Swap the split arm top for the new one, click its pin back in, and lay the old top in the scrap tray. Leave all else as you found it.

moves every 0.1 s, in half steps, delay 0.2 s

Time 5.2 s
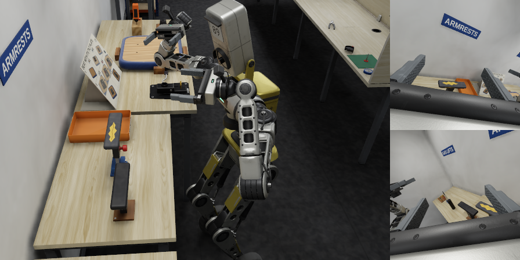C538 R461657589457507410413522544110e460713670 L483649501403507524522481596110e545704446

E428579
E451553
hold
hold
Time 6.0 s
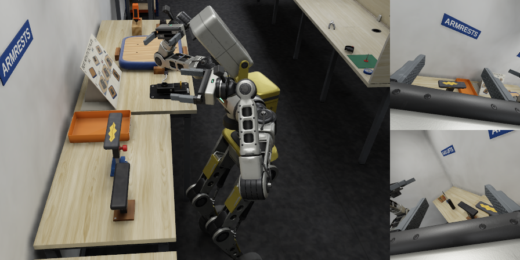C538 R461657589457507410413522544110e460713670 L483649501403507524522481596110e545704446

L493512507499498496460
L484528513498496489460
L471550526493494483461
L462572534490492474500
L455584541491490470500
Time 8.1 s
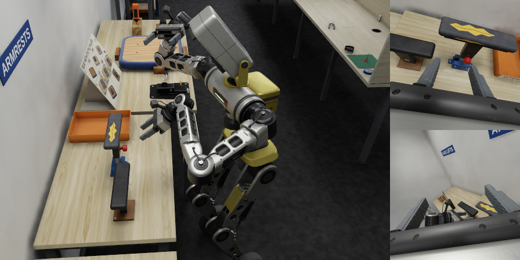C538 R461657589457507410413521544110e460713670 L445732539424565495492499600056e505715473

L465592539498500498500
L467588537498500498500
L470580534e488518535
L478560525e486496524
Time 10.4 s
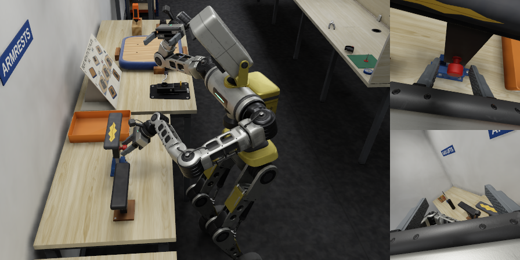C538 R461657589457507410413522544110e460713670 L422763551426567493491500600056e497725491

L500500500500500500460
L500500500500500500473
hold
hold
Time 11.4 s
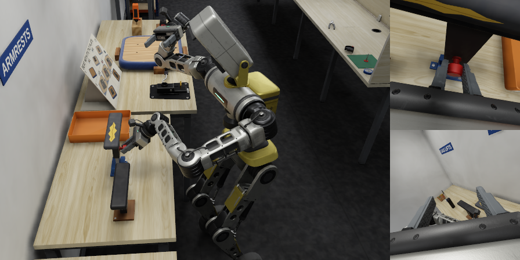C538 R457659586457511410414524545080e460714670 L422763551426567493491500600027e497725491

R441568443516510476500e479486478 L514500500
R445574440520514479500 L530500503
R457578440523520484500 L551500500500502498500
R471580442522524488500 L570498495500504498500
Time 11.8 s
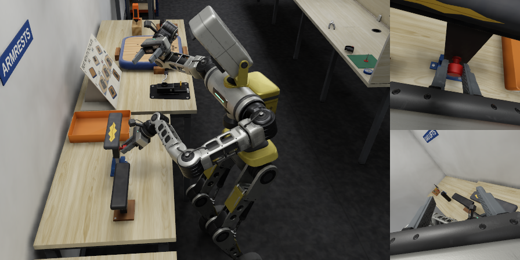C538 R444673575456527414421534551080e458713668 L422763551426566493491500600027e497725491

R483584446522526489500 L577494478500510498500
R490592450524526492500 L564490456500520498500
R495596455523528494500 L559488439498528498500e561478403
R500598462521528497500 L559486427498532498500e579466394
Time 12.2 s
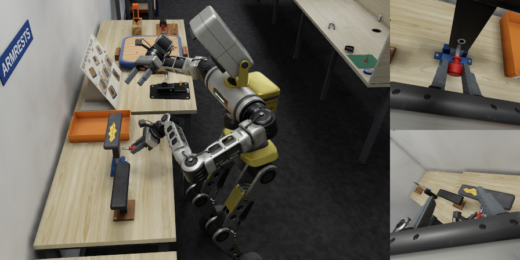C538 R437691562447546428435532568080e449712655 L435762550425566496495500600027e501726484

R501600468518528499500 L558484422500534498500e595460394
R500602474518528503500e486510441 L558486420500534498500e610458403
R493602479517528507500e488490453 L557486424500532500500e615456418
R486600486514528511500e488480462 L554486430502530500500
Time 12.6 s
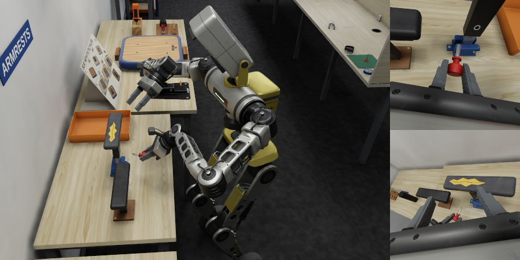C538 R436712554436557448451522584080e444716639 L447759535427568513518500598027e517720462

R477602492512528512500e490484460 L544488442502524500500
R470602497511528516500e491486458 L529492460500516502500
R465598502509528518500e494488450 L516496478500508502500
R463590506507526517500e496490449
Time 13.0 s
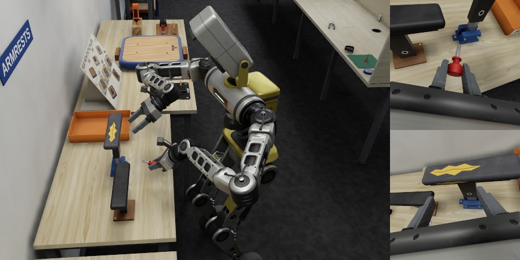C538 R433734550423556469469510595080e441713630 L458757520432567529538499592027e540711448

R466574507506522515500e498490449 L500500498
R475550506504514511500e498486463
R485526504503508507500e500492476
Re500496490
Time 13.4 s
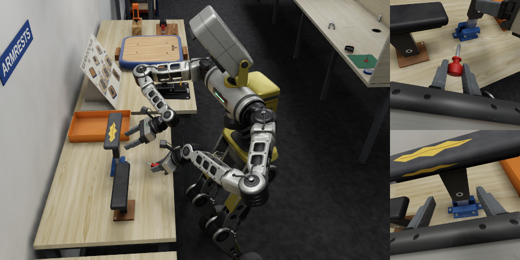C538 R426752551412546488487502599080e440711619 L460756517432566531542500591027e545709447

R500502500
hold
hold
R496500499
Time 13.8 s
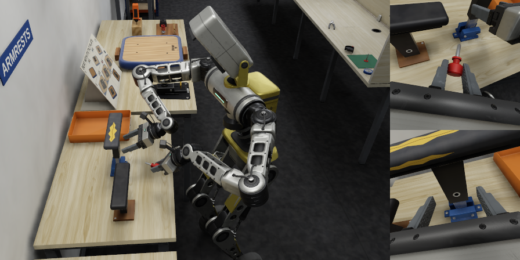C538 R424756551410544492491500600080e440709616 L460756517432567531542500591027e545710447

R488502500e498482500
R476500498e499472496
R466500496e498468498
R462500496e498464498
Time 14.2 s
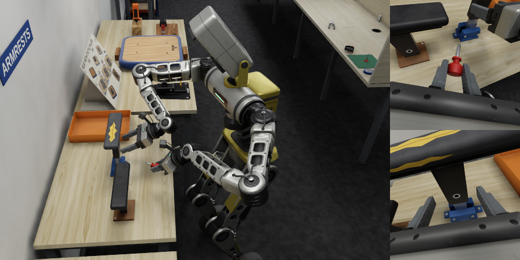C538 R422756551410544492491500600080e440708616 L460756517432566531542500591027e545709447

R464500498e498464498
R472498497e501472496
R484500499e501480496
R492498499
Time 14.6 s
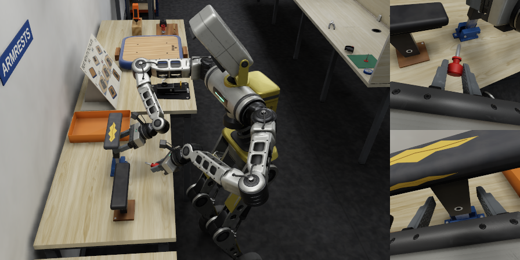C538 R414756551410544492491500600080e439701615 L460756517432567531542500591027e545709447

hold
hold
R500502500500500500460
R500500500500500500460
R500500500500500500460
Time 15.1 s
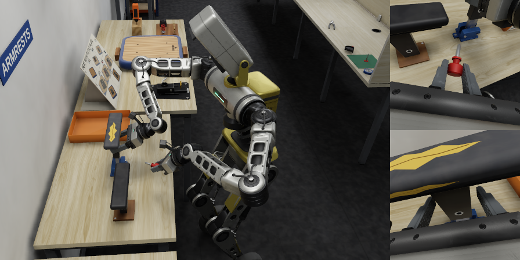C538 R413756550410544492491500600080e439698615 L460756517432566531542500591027e545709447

R502500498500500500460
R502498500500500500490
R500488500500500500490
R500474500500500500490
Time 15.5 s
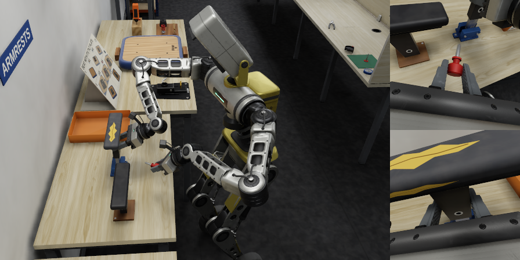C538 R413756550410544492491500600050e439698615 L460756517432567531542500591027e545709447

R500448500
R502426500
R502414498e506450515
R500412498e508448515
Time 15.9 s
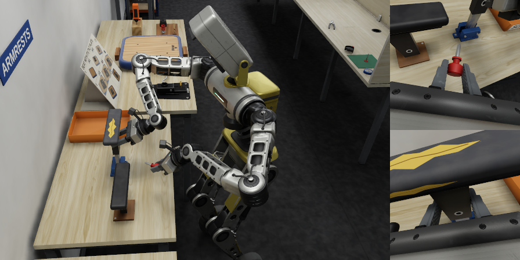C538 R413749550411544492491500600050e440695616 L460756517432567531542500591027e545709447

R500412500e509452518
R500420500e510458516
R500442500
R500464500
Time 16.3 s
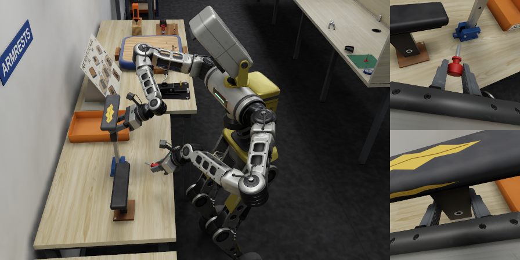C538 R413730550411544492491500600050e441685620 L460756517432567531542500591027e545709447

R500482500
hold
hold
hold
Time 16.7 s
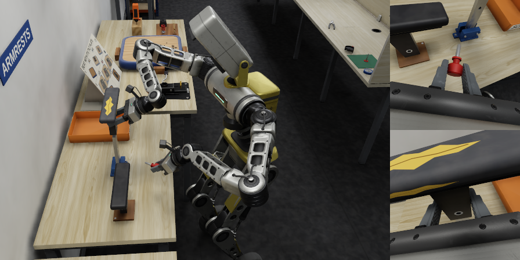C538 R413724550411544492491500600050e442681622 L460756517432567531542500591027e545709447

R497498504502496498500
R494494509507492495500
R488490520514488490500
R485486528519484485500
R483488532521482483500
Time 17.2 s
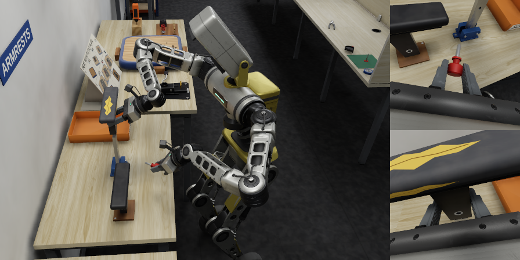C538 R412723551412546491488498599050e442680624 L460756517432567531542500591027e545709447

R482490534521480481500
R480496535523478482500
R480500537523478482500
R481506539523478482500e515496543
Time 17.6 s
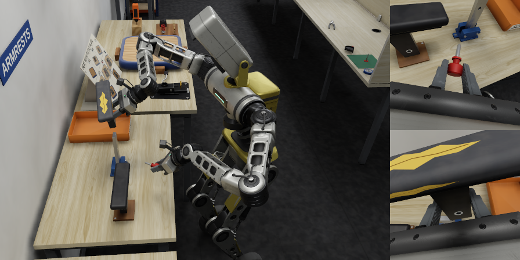C538 R408721558420558488474485595050e445678635 L460756517432567531542500591027e545709447

R481512539523478482500e514498539
R481518543523478484500e512504535
R480524545521478483500
R480528545521478481500
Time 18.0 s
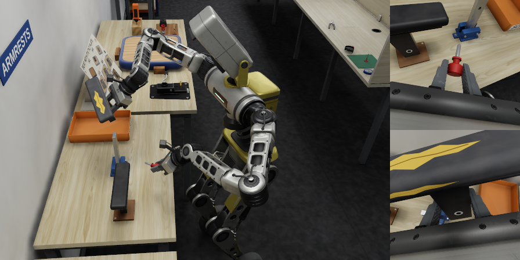C538 R404723565430570487458475587050e448678645 L460756517432567531542500591027e545709447

R478532547523478482500
R478534549523478482500
R479536551521478481500
R479536553521478481500
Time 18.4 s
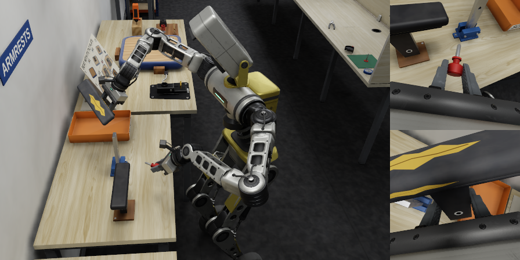C538 R399729576444582490438468572050e450680651 L460756517432567531542500591027e545709447

R479538553521476481500
R479540553521476481500
R479540555519476481500
R479542555519478481500
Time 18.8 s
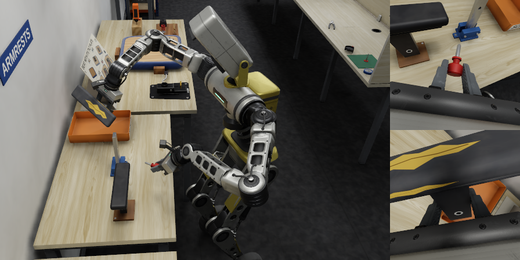C538 R395738587459591496422467554050e450684654 L460756517432567531542500591027e545709447

R481542556521478481500
R481546556521476481500e490508486
R483546556519476481500
R483548556519476481500
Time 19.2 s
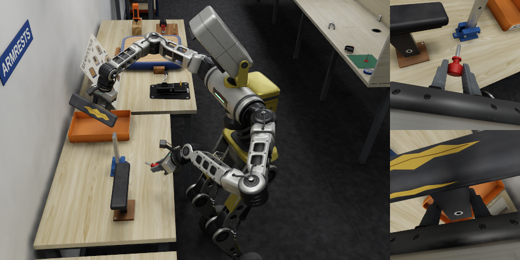C538 R390748599473596505410473535050e449687653 L460756517432567531542500591027e545709447

R483550556519476481500
R485554556521476481500
R486556557521476483500
R487554553519476483500
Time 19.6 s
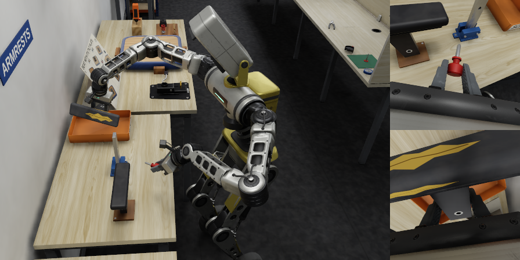C538 R386759611486598516402484515050e447690650 L460756517432567531542500591027e545709447

R488550549517478485500
R490538537512484488500
R494522523507490493500
R498508510
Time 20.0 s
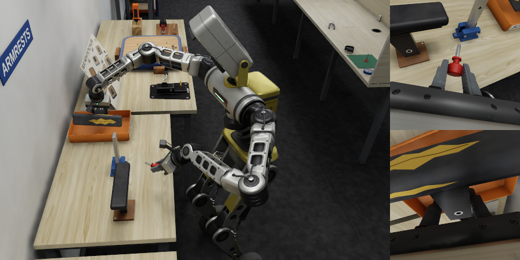C538 R383769622494596528400495498050e444696644 L460756517432567531542500591027e545709447

R500500502500498500500
hold
hold
R500504498
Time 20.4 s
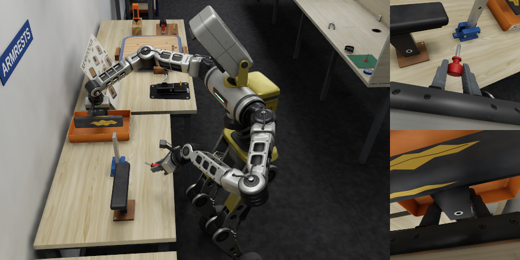C538 R382774626497594533400500491050e443698643 L460756517432567531542500591027e545709447

R500512500
R502528500500500498500
R500540500
R500548498
R500546500
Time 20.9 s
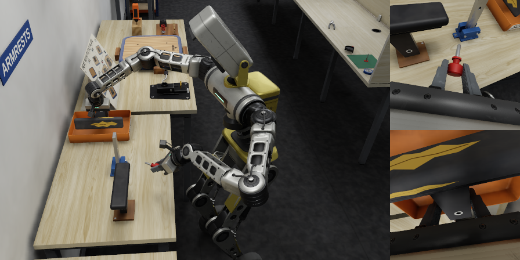C538 R382777626497594533400500491050e443700641 L460756517432567531542500591027e545709447

R500536498
R500524500
R500514498
R500508500500500500526
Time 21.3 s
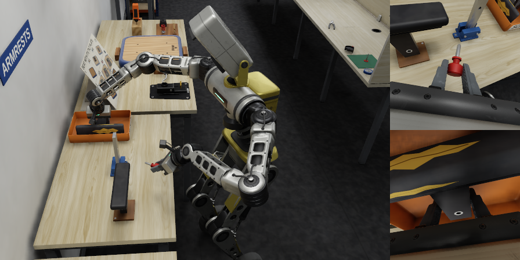C538 R382787626497594533400501491050e442705638 L460756517432567531542500591027e545709447

hold
hold
hold
hold
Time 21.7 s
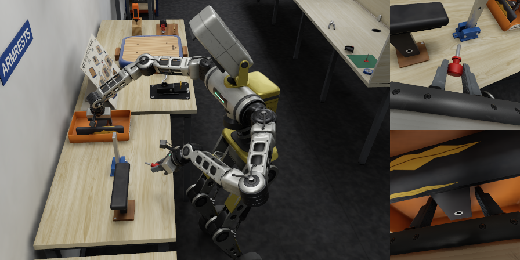C538 R382789626497594534400500491076e442707638 L460756517432566531542500591027e545709447

hold
hold
hold
R502500500
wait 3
R501486496
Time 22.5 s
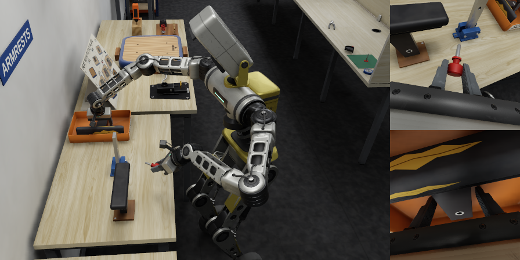C538 R383790626497594533400501491076e442707638 L460756517432567531542500591027e545709447

R502468488
R505446472
R512432455498500500514e500456500 Le500500500
R523430435
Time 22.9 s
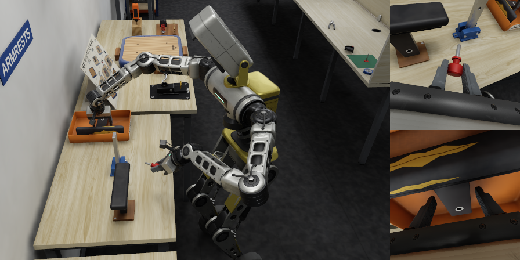C538 R383785625497594533400501491076e442705638 L460756517432567531542500591027e545709447

R534438420498502498500
R539448411496502497500
R542452408496500497500
R544454406496500497500
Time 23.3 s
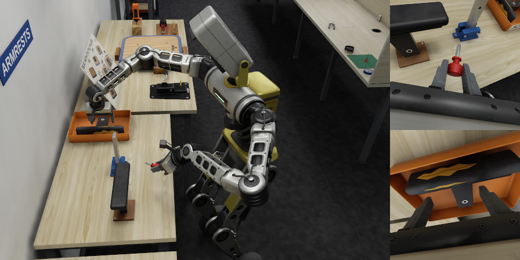C538 R388771610498595532400501491090e442696637 L460756517432567531542500591027e545709447

R544458404494502499500
R546462404492502499500
R550466405490502498500e498478461
R551470403488502498500e499482459
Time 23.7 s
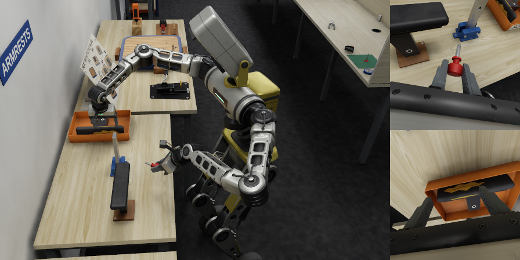C538 R398761590499596528400501492090e441691631 L460756517432567531542500591027e545709447

R551472401486502498500e499486457
R549476399484502497500e501490458
R548476396482502499500e501492456
R544476394480502499500e504494454
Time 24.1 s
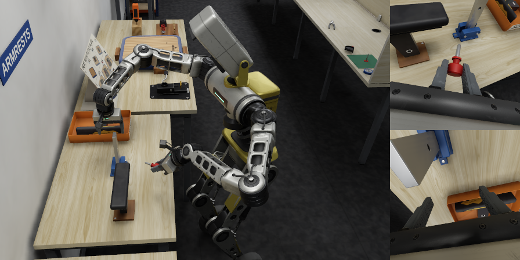C538 R409755568501598520400502493090e441687622 L460756517432567531542500591027e545709447

R540476393478500498500
R534476392476500498500
R531476390476502498500
R529480387474502498500
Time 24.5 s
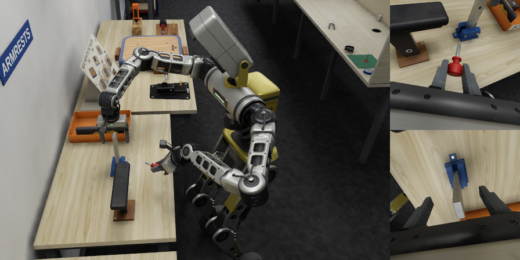C538 R418750545502600505400502493090e441686612 L460756517432567531542500591027e545710447

R527484385474500500500
R527490387472498499500
R527498387470498499500
R526508391470498499500
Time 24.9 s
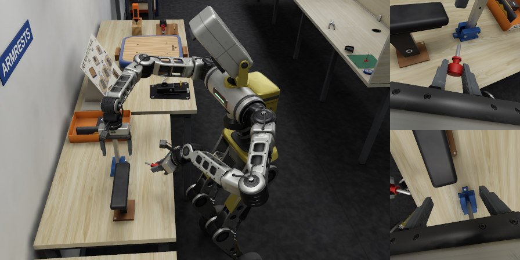C538 R423746524503599488400502494090e443687599 L460756517432567531542500591027e545709447

R525516399469498501500
R519516424475498502500
R512512453484498501500
R506506479
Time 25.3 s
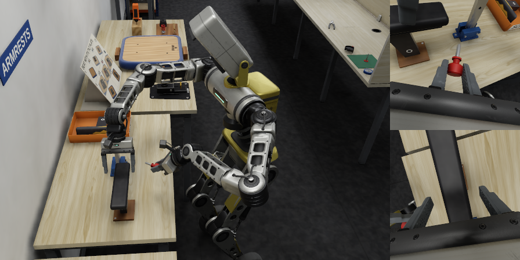C538 R430748499504594465400501492090e447693588 L460756517432567531542500591027e545709447

hold
hold
hold
hold
hold
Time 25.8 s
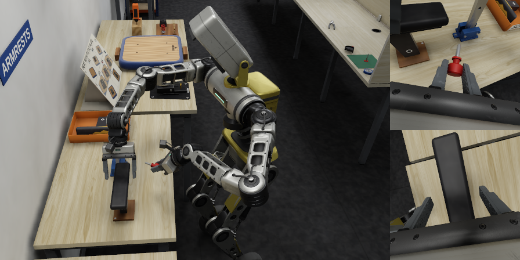C538 R431749494503592461400500491090e448695586 L460756517432567531542500591027e545709447

R498500502
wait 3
R501508496
R501516494
R502528488
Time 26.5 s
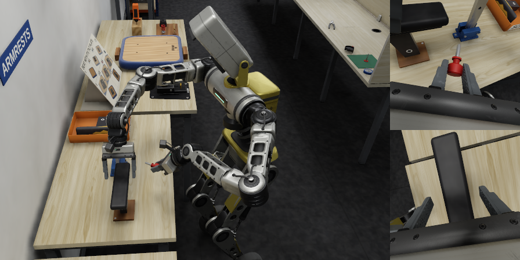C538 R431749495503592461400500491090e447695586 L460756517432567531542500591027e545709447

R501538482
R501544480
R501542482
R502532488
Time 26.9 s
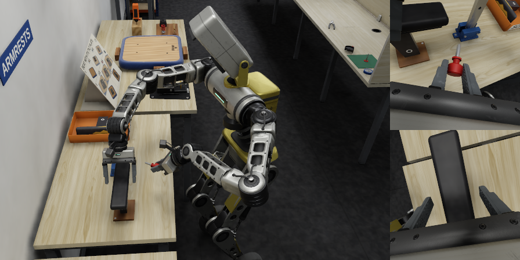C538 R431754492504592461400500491090e449698583 L460756517432567531542500591027e545709447

R502518490
R501508496
hold
hold
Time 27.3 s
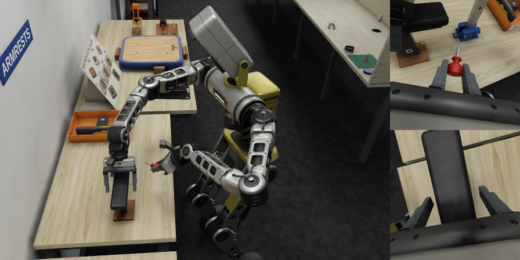C538 R431761489504592461400500491090e451703579 L460756517432567531542500591027e545709447

R498500500500500500460
R498500500500500500460
R500500500500500500460
R502500500500500500490
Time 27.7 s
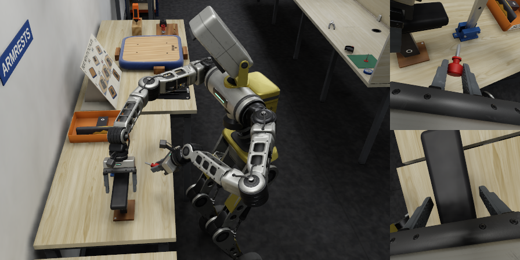C538 R431762489503592461400500491078e451703579 L460756517432567531542500591027e545709447

R502498500500500500490
R500488500500500500490
R500472500
R500446498
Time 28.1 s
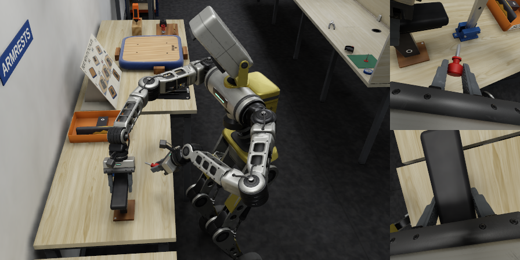C538 R431762489503592461400500491058e451703579 L460756517432567531542500591027e545709447

R500426500
R500412500
R500410502
R500414500
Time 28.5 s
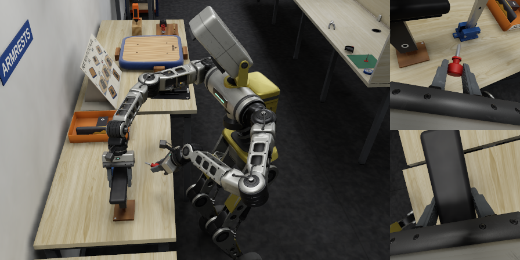C538 R431752489503592461400500491058e451698579 L460756517432567531542500591027e545709447

R500422500
R502440500
R502462500
R500482500
